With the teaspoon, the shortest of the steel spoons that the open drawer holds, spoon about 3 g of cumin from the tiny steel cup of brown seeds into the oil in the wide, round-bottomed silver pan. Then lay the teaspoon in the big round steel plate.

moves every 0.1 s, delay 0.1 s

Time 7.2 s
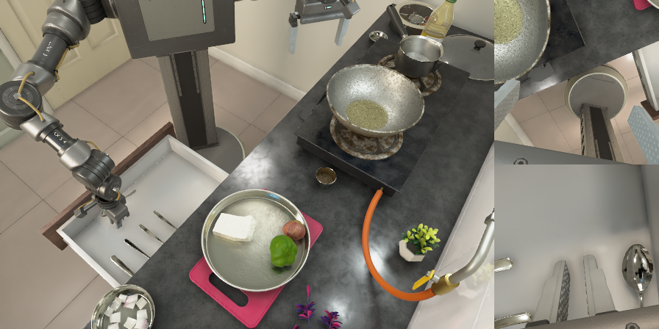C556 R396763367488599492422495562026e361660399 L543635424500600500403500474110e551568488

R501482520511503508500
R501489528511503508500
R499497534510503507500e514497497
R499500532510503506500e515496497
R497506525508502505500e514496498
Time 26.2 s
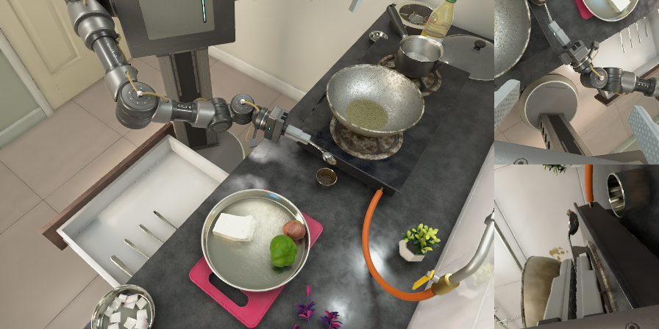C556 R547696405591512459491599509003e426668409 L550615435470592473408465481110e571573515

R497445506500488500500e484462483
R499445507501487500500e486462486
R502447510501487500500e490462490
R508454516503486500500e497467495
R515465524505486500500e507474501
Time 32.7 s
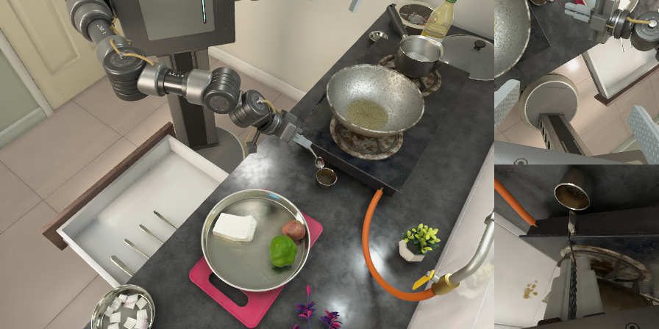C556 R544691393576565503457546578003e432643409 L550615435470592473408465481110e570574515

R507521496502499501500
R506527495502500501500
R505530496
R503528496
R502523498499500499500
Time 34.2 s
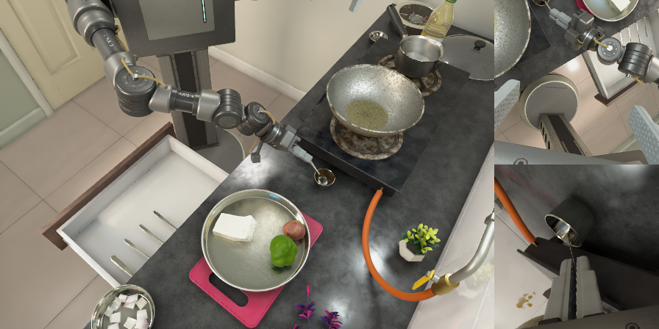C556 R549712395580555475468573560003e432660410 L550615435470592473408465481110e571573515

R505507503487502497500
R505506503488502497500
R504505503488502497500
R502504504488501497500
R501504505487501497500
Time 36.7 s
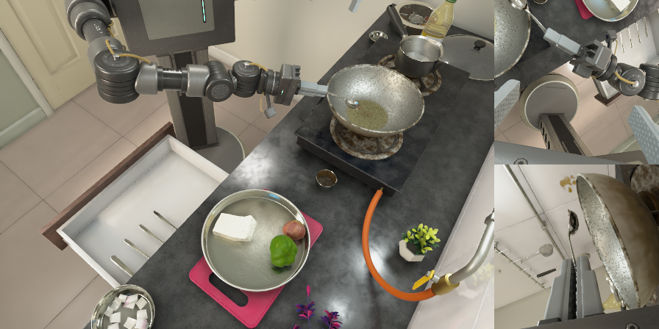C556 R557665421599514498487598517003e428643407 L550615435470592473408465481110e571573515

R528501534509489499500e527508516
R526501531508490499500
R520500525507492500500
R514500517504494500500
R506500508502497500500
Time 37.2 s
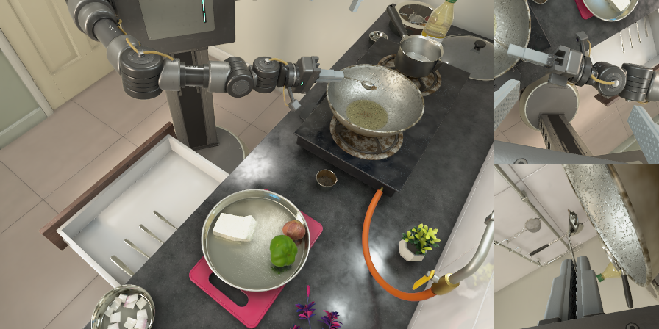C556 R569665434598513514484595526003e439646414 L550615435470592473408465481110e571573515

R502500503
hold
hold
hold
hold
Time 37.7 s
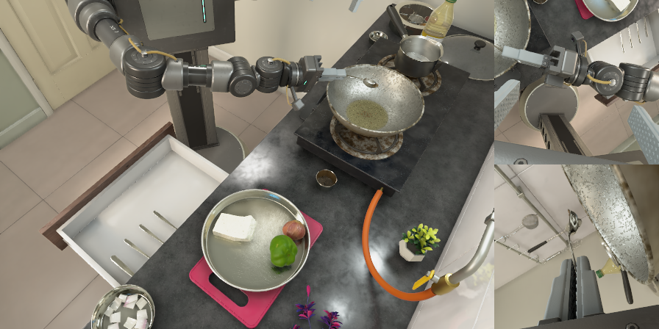C556 R569665435598512515484595527003e439646414 L550615435470592473408465481110e571573515

hold
R499501499504500500500
R500502499508501500500
R500503498514501499500
R501504498517502499500
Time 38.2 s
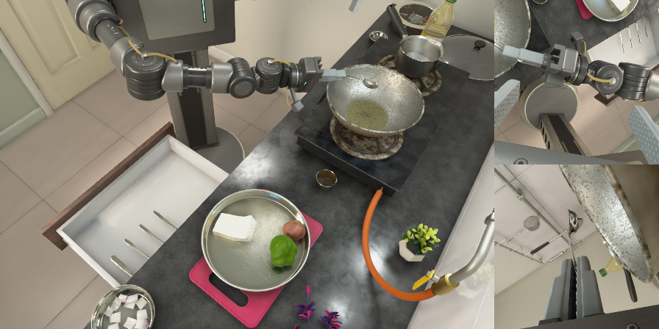C556 R569666434598511516484592535003e439649414 L550615435470592473408465481110e571573515

R501506498520502499500
R501508499520502499500
R502510500521501499500
R503510501520501499500
R503511502521501499500e503525508
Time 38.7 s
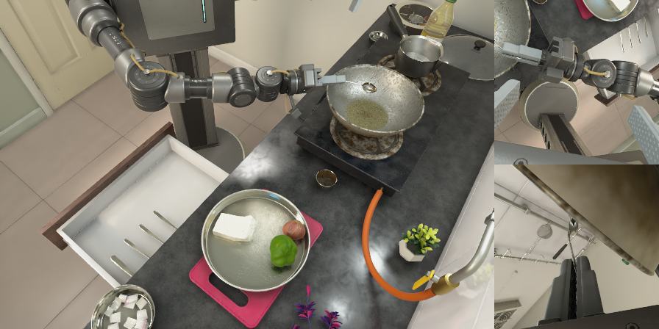C556 R570670434599504516487576564003e439662416 L550615435470592473408465481110e571573515

R503511501521502499500e502523508
R503509500520502499500
R502506500520502499500
R501503499520502499500
R500500498521502499500
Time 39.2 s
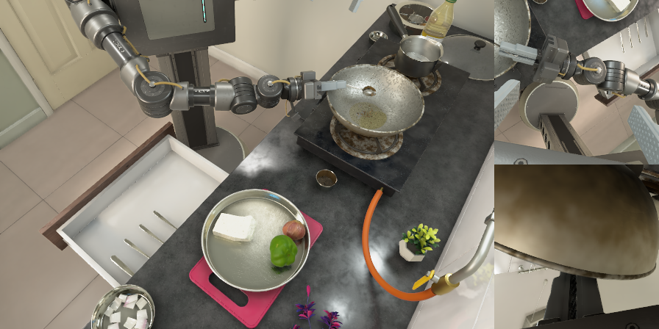C556 R571673434599497513490550586003e440672420 L550615435470592473408465481110e571573515

R500498497521502499500
R500496497520501499500
R500496496520501499500
R500495496520501499500
R499497497517502499500
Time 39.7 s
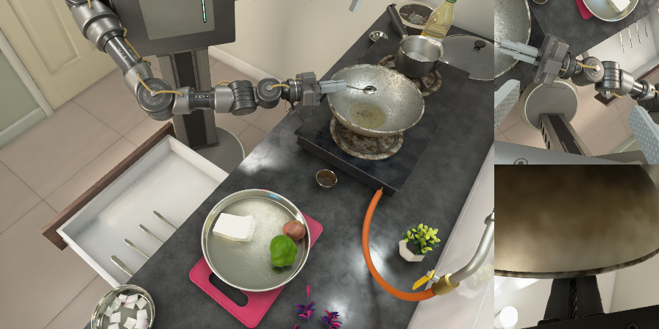C556 R572672432599492509493519598003e439680423 L550615435470592473408465481110e571573515

R498496497511501500500
R495493492504501502500e494491491
R490486483497500505500e490477480
R483478472491499510500
R476472463487498513500
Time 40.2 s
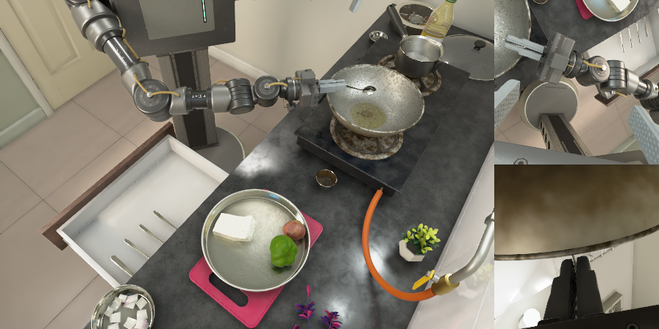C556 R568668426600497507493513599003e436674418 L550615435470592473408465481110e571574515

R473469458485498515500
R472473457485499515500
R472478456486499515500
R471485457486499515500
R472495458486498515500
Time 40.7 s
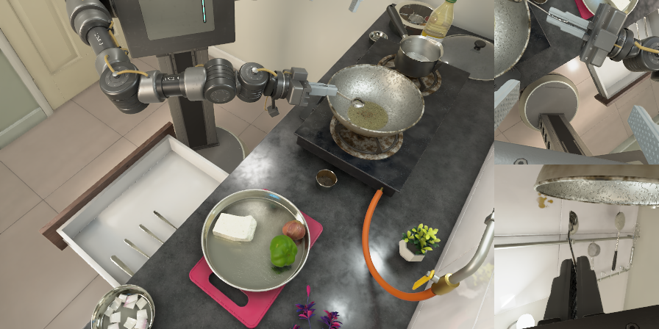C556 R555656406597523507485533593003e425648406 L550615435470592473408465481110e571573515

R473505461486498516500
R478521470488498516500
R484534479489497516500e501481502
R491546489491497515500e507494504
R495550493492497514500e512500506
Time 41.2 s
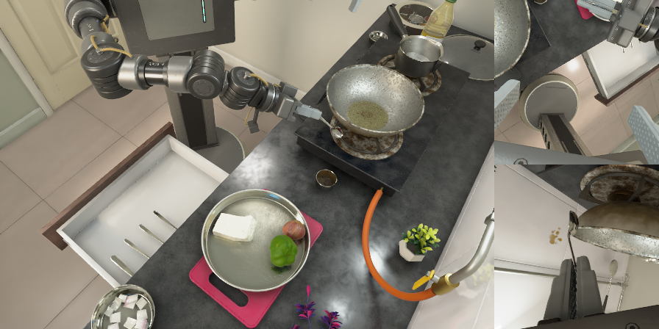C556 R545666393588548504471545584003e424636405 L550615435470592473408465481110e571573515

R496554497493497513500e515507507
R496553497494497513500e516507508
R496543499495497510500e514505508
R497532499496498508500e512505507 Le499501500
R498517500
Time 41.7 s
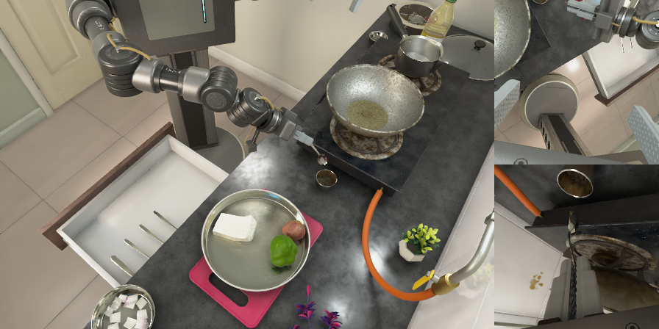C556 R544689392577564503458546578003e430639408 L550615435470592473409465481110e570574515

R499505499499500502500
R500502500
hold
hold
R501502500502500500500
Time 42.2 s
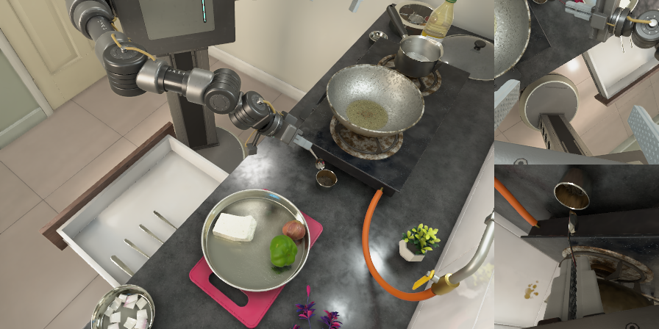C556 R544690391576565503457546578003e431640409 L550615435470592473408465481110e571573515

R503506499505501500500
R507514497510501499500
R510521495512501499500
R509527495509501499500
R506528496504501500500
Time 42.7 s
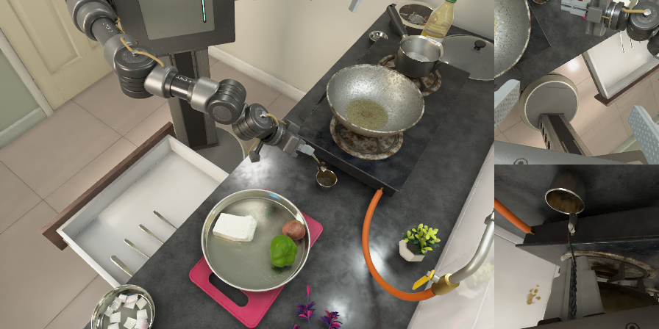C556 R547698390576564511459536584003e438646413 L550615435470592473408465481110e571573515

R502526497
R502520498499501499500
R501516499497502499500
R502513502495502498500
R502509505491504497500
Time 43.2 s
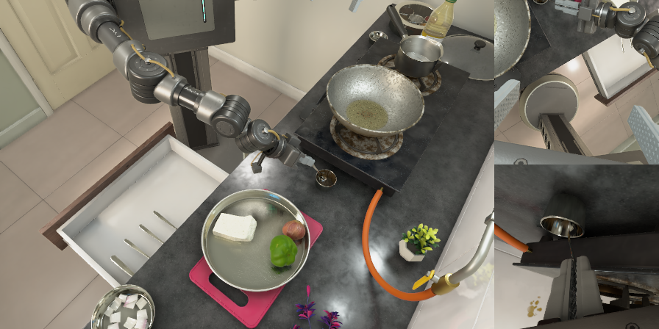C556 R548707389577563508461538584003e439653415 L550615435470592473408465481110e571573515

R501507508487505496500
R501505511485506496500
R501505511484505497500
R503505511484505498500
R503506511484505499500e499501500
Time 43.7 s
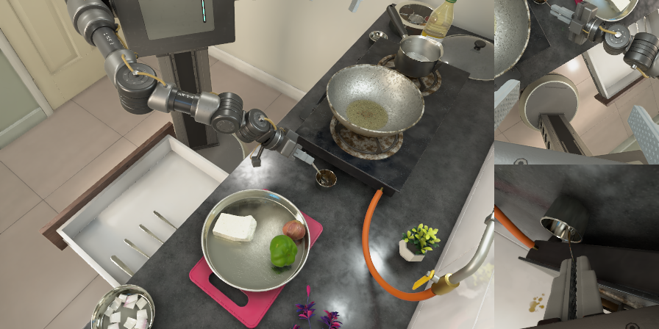C556 R549710394580558486470559575003e433657411 L550615435470592473408465481110e571573515

R503506509484504499500
R503506506484504499500
R504506504486503499500
R504506502487502499500
R504507501487502499500
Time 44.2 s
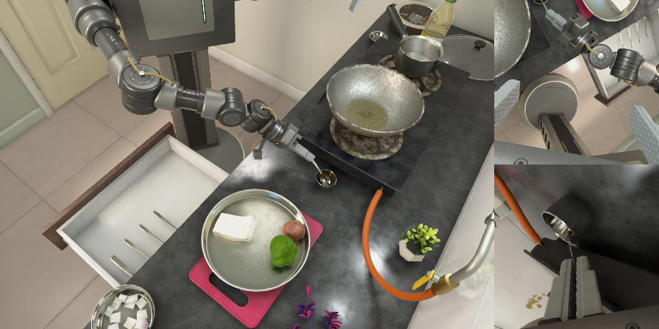C556 R551713397580551468475576560003e435659412 L550615435470592473408465481110e571574515

R503507501487502499500
R502505502489502499500
R501503502489501499500
R500502503487501499500
R500503506484501498500
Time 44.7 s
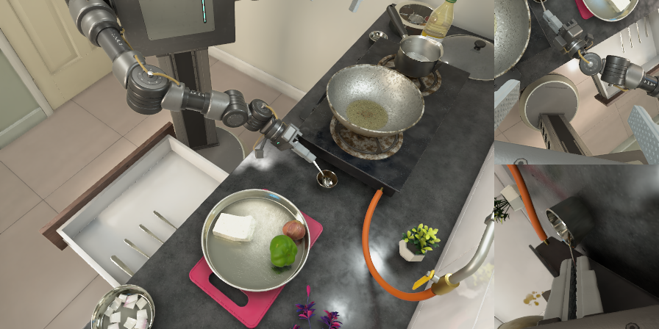C556 R552716397579542457478587544003e438661415 L550615435470592473408465481110e571574515

R499503507482501496500e505515507
R498503507481501493500e502524508
R496505507480501491500e501530510
R494507511478500489500e504531513
R492504514479499490500e504524511
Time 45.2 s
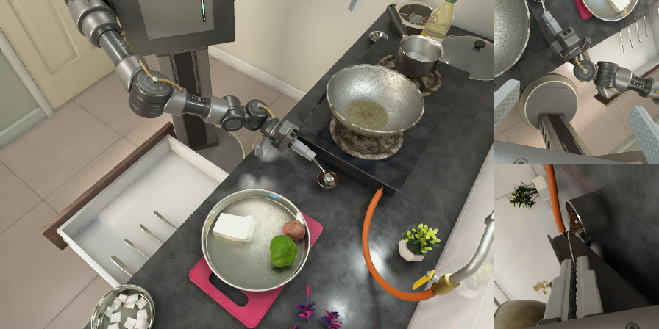C556 R552712398581523446489596525003e437669417 L550615435470592473408465481110e571573515

R491498517480498493500e504514508
R491487520484496497500e498505500 L500499501
R495464515490495495500e492496492
R498448509497494498500e483480482
R499445508499492499500e485473481 L499499499
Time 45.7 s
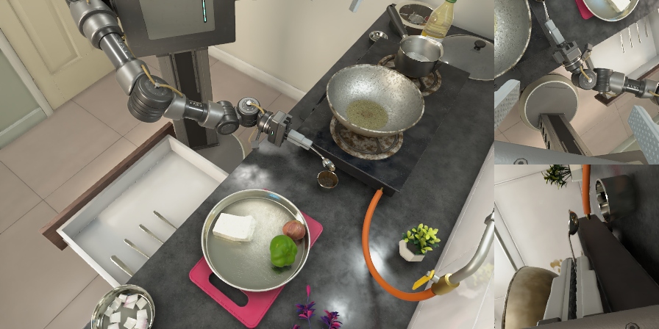C556 R549702405585508448495600506003e434670415 L550615436470592473409465481110e571574516

R499444509500492499500e485467482
R500446510501491499500e487467484
R502447513501491500500e487468486
R504449515501491500500e490470490
R509455521503491500500e498474496
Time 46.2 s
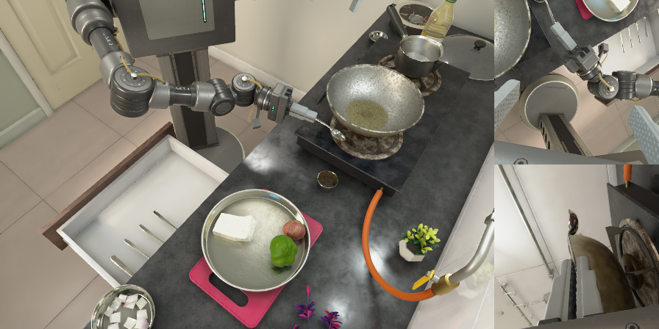C556 R550677410592508460494600506003e428655407 L550615436470592473409465481110e571574515

R515462528505490500500e504481501
R522476535507490501500e513490507
R526487538509490502500e518497511
R528493538509491502500e523500515
R527497538509491501500e525503517
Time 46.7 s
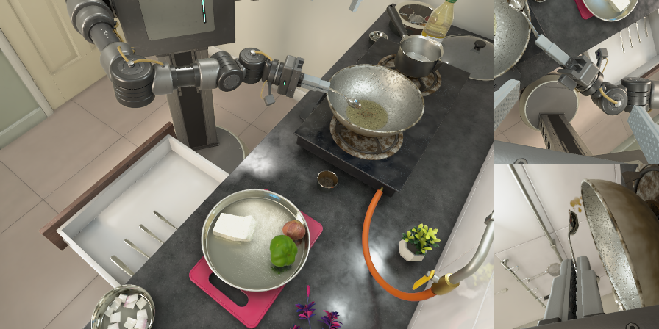C556 R560665425596513477491598516003e434649411 L550614435470592473408465481110e571573515

R527498537509492501500e525503518 L499501500
R525498533509493501500e522503517
R519498526507494501500e519501515
R512500518504496501500
R505499508
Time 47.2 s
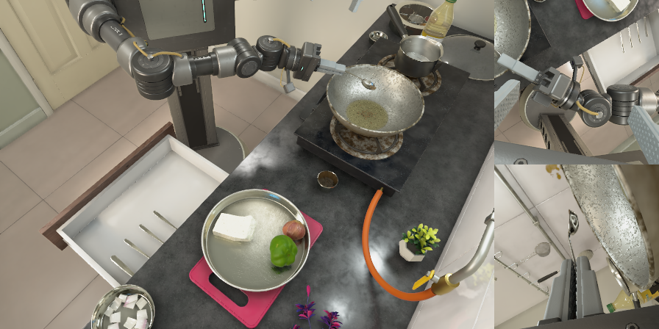C556 R570664439598517489487595527003e444650418 L550615436470592473408465481110e571574515

hold
hold
hold
R500500500
hold
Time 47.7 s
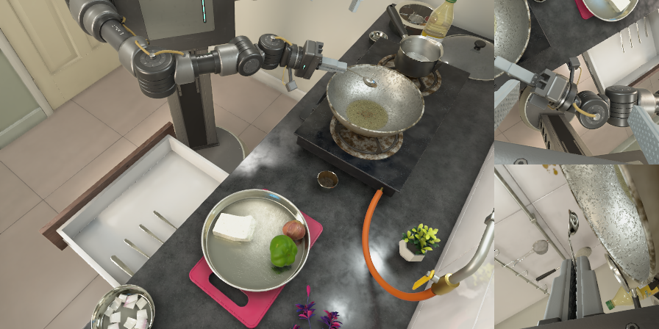C556 R571664440598517489487595527003e444650419 L550615435470592473408465481110e571574515

R500500500502500500500
R500500499506500500500
R500499497511500501500
R501499496516501502500
R502500496520501502500
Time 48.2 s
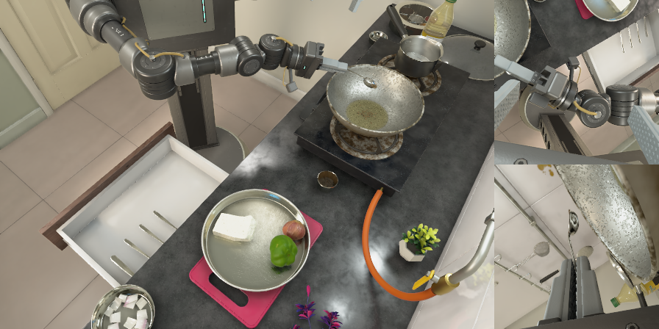C556 R571664439598519491486591539003e444652419 L550615435470592473408465481110e571574515

R503502497522501502500
R504504497522501502500
R504506498521501503500
R504506497521501502500
R504505497521501502500
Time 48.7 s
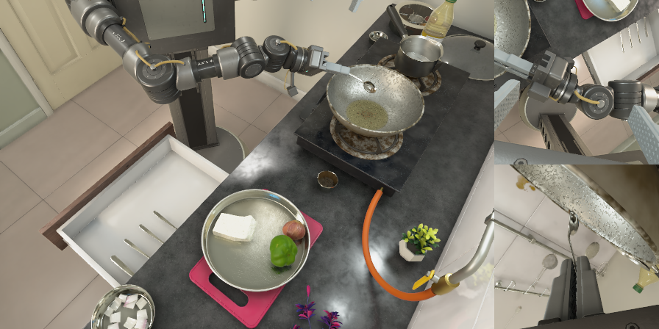C556 R573666438597525498484571569003e446659421 L550615435470592473408465481110e571574515

R504504496522501502500e504507505
R504500494522501502500
R502497492522501502500
R501494491522501503500e503497502
R501493490521501503500e502491500
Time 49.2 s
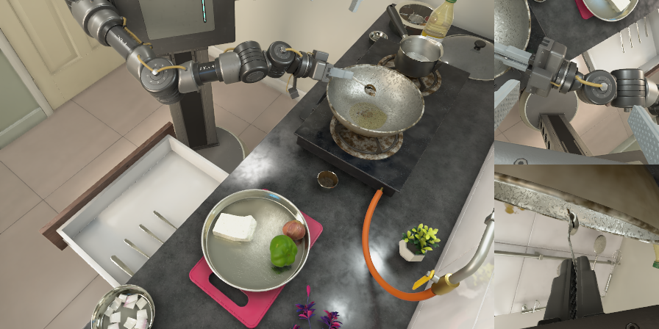C556 R575666435596527506483541590003e447661422 L550615435470592473408465481110e571573515

R501491490521501502500e502486498
R501493491519501502500e501487498
R500494492516501502500e500489498
R500496494511501501500e500494499
hold
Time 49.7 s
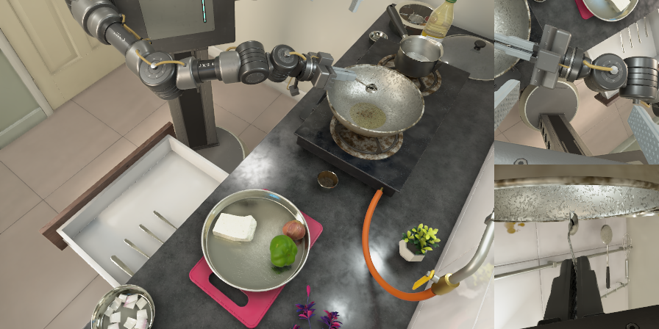C556 R575663430595528512484513598003e447656422 L550615435470592473408465481110e571573515

hold
hold
hold
hold
hold
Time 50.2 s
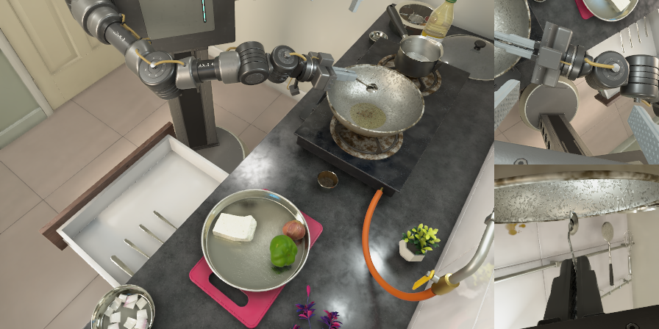C556 R575663430595527512484512598003e447655422 L550615435470592473408465481110e571573515

hold
hold
hold
hold
hold
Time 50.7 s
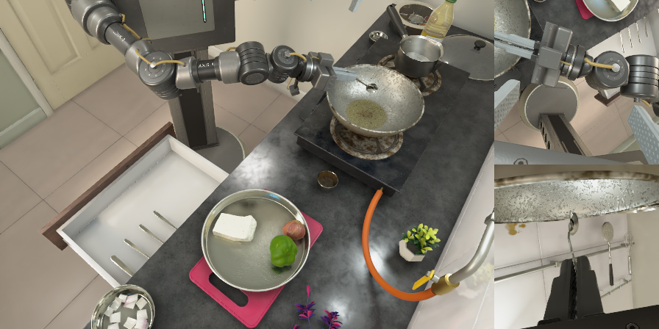C556 R575663430595527512484512598003e447655422 L550615435470592473408465481110e571573515

R497497496499500501500
R493493490498499502500
R487486479495499503500
R481481470493499505500
R477479463491499506500
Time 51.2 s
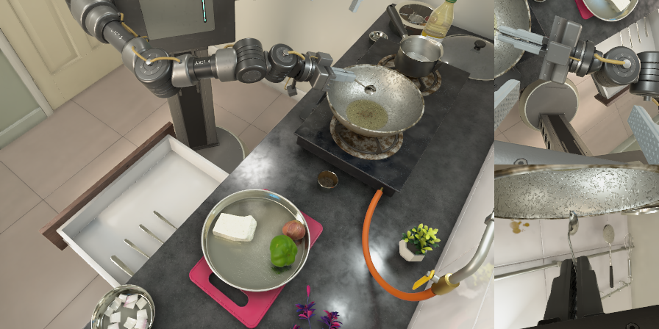C556 R571659424594532511483517597003e444649418 L550615436470592473408465481110e571573515

R474479460491498506500
R473483458491498506500
R472488458491498506500
R471495458491499506500
R471502459492499506500
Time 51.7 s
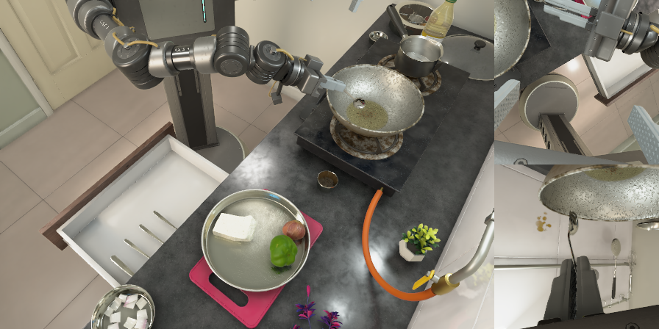C556 R558652404590543509478529593003e437636413 L550615435470592473408465481110e571573515

R473513463492498507500
R476526470493497507500
R482539479494497507500
R487547487495497507500
R490552492496497507500
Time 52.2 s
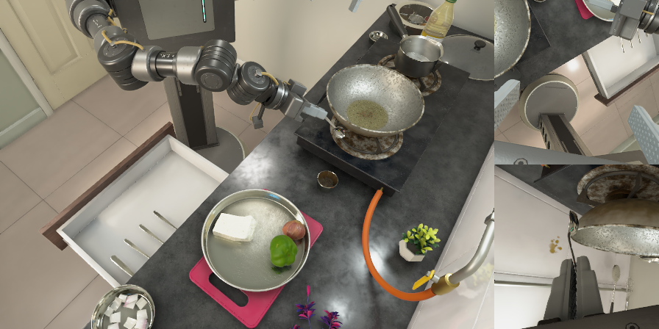C556 R548665391584553507470536588003e432637409 L550615435470592473408465481110e571573515

R491553495496496507500e500515499
R492550496497496506500
R493546497497497506500
R495535498498498504500
R497524499498499503500
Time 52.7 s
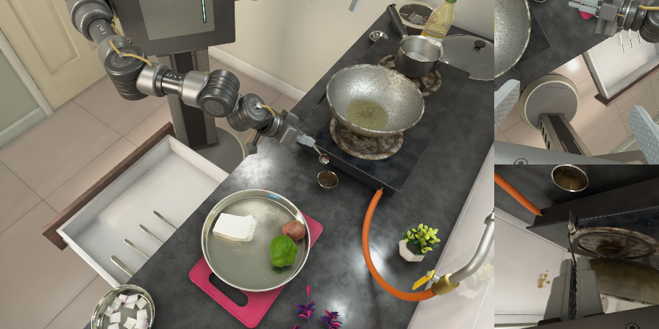C556 R544687389578561509462537585003e433644410 L550615435470592473408465481110e571574515

R498511499
hold
hold
hold
hold
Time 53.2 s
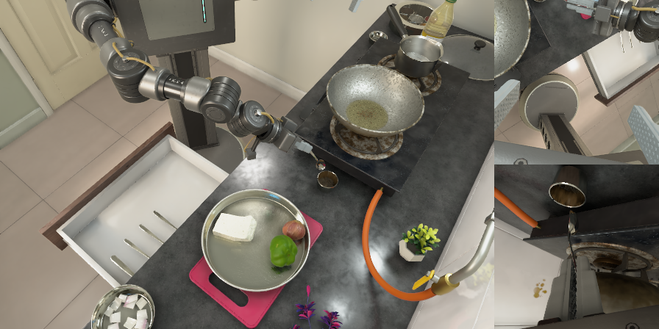C556 R544690389578562508461537584003e433646410 L550615435470592473408465481110e571574515

R502502501498499501500
R504505502495498502500
R509511505490496503500
R511516506487495504500
R511524504488495504500
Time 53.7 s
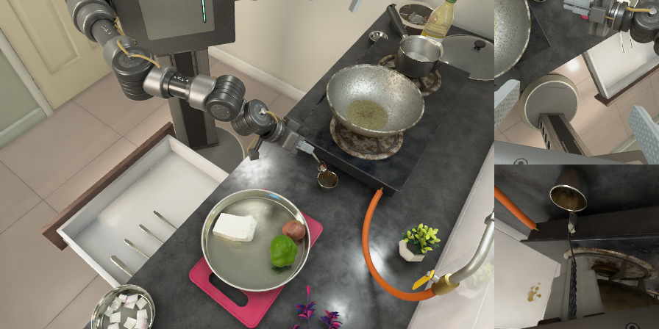C556 R547694390575566505456544578003e437645413 L550615435470592473408465481110e571574515

R508528501492497503500
R505528499
R502525498498500500500
R502519499497501499500
R501515500495502498500
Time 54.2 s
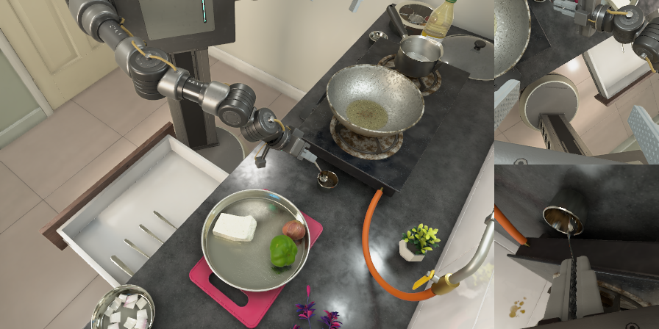C556 R549706390573568501453550573003e442651416 L550615435470592473408465481110e571574515

R501511504491502496500
R501509507487503495500
R501508509484503494500
R501508509484503494500
R501508507485503495500
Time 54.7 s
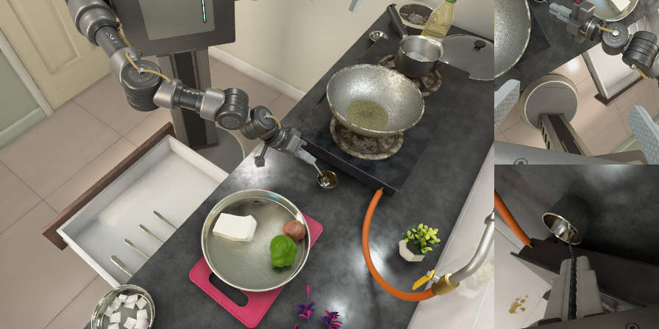C556 R550711393578561484460567563003e435658412 L550615435470592473408465481110e571574515

R502507505487503495500
R502507503488502495500
R503508502488501496500
R503506501488501496500
R502506502488501496500e502508503
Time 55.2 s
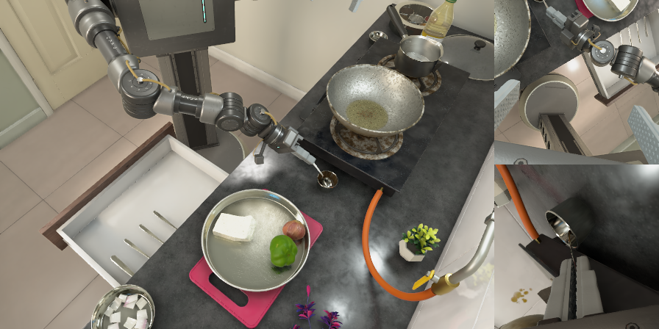C556 R551714395581550470467581548003e433663412 L550615435470592473408465481110e571574515

R501505503487501495500e500507502
R500504505486501494500e499508502
R498504506484501492500e498511502
R497503507483501491500
R495499506484500490500
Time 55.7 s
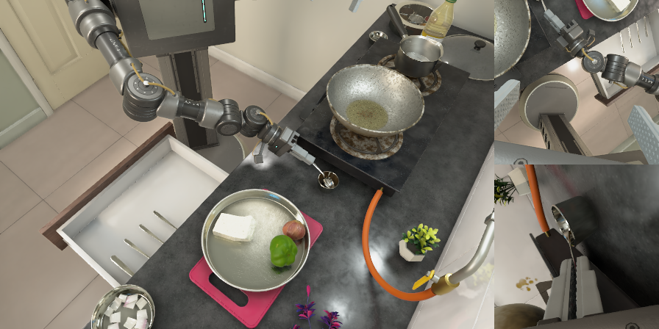C556 R551717397585533458477593528003e433668413 L550615435470592473408465481110e571574515

R495493507486500489500e498514504
R494484506490500491500e493511500
R494477507493499493500
R495465506496497495500
R496456507497494497500
